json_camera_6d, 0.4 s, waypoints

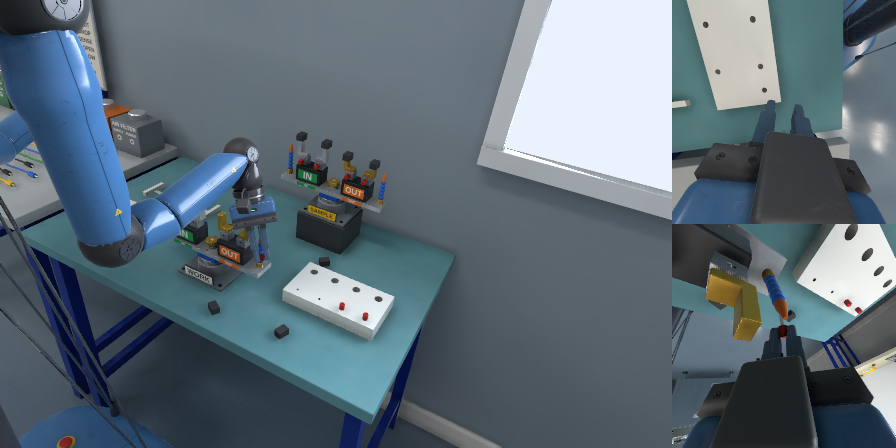R -166 68 1017, 15 95 26, 96 -20 18, 11. L -712 -99 1261, 15 93 32, -70 33 -63, 25. Base. Camera 779, 10 -83 -55
{"right": {"position": [-0.166, 0.068, 1.017], "rotation": [-0.226, -0.223, 0.948, 0.963, -0.198, 0.183], "gripper": 0.011}, "left": {"position": [-0.712, -0.099, 1.261], "rotation": [0.696, 0.136, -0.705, -0.703, 0.329, -0.630], "gripper": 0.025}, "base": [0.000, 0.000, 0.000]}

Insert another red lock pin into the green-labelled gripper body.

{"right": {"position": [-0.318, 0.056, 1.014], "rotation": [0.052, -0.544, 0.837, 0.991, -0.074, -0.110], "gripper": 0.000}, "left": {"position": [-0.712, -0.099, 1.261], "rotation": [0.696, 0.136, -0.705, -0.703, 0.329, -0.631], "gripper": 0.025}, "base": [0.000, 0.000, 0.000]}
